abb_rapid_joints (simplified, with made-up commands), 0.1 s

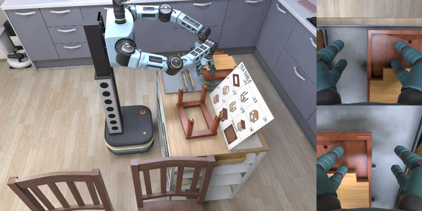R joints 71 9 -64 51 -119 95 37, 591 -89 54, -2 0 -100, -100 0 2, 79, tips 19 -48 131, 19 48 131, -19 48 131, -19 -48 131. L joints 91 4 -112 46 -87 88 41, 592 133 58, -2 31 -95, 100 0 -2, 80, tips 19 48 131, 19 -48 131, -19 -48 131, -19 48 131. Torso joints 677. Base. Camera 148 -1252 1076, 7 66 -75, 99 -10 0
T_ROB_R: MoveAbsJ [70.5,8.6,-63.8,51.1,-118.9,95.3,37.1], v10, fine, tool0;
T_ROB_R: g_MoveTo 79.1;
T_ROB_R: Set_thumb [18.6,-47.6,130.8];
T_ROB_R: Set_index [18.6,47.7,131.1];
T_ROB_R: Set_middle [-18.6,47.7,131.1];
T_ROB_R: Set_ring [-18.6,-47.7,131.1];
T_ROB_L: MoveAbsJ [91.0,4.2,-112.0,45.7,-87.2,87.5,40.9], v10, fine, tool0;
T_ROB_L: g_MoveTo 79.8;
T_ROB_L: Set_thumb [18.6,48.1,131.3];
T_ROB_L: Set_index [18.6,-47.9,131.1];
T_ROB_L: Set_middle [-18.6,-48.0,131.0];
T_ROB_L: Set_ring [-18.6,47.8,131.0];
Set_torso [676.6];
Set_base [0.0,0.0,0.0];

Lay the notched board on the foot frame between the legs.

T_ROB_R: MoveAbsJ [70.4,7.8,-63.9,50.8,-118.5,96.1,37.6], v40, fine, tool0;
T_ROB_R: g_MoveTo 79.3;
T_ROB_R: Set_thumb [18.6,-47.7,130.7];
T_ROB_R: Set_index [18.6,48.0,131.1];
T_ROB_R: Set_middle [-18.6,48.0,131.1];
T_ROB_R: Set_ring [-18.6,-48.0,131.1];
T_ROB_L: MoveAbsJ [91.0,4.3,-111.6,46.7,-86.2,89.4,41.0], v40, fine, tool0;
T_ROB_L: g_MoveTo 80.2;
T_ROB_L: Set_thumb [18.6,48.2,131.2];
T_ROB_L: Set_index [18.6,-48.2,131.1];
T_ROB_L: Set_middle [-18.6,-48.3,130.9];
T_ROB_L: Set_ring [-18.6,48.0,131.0];
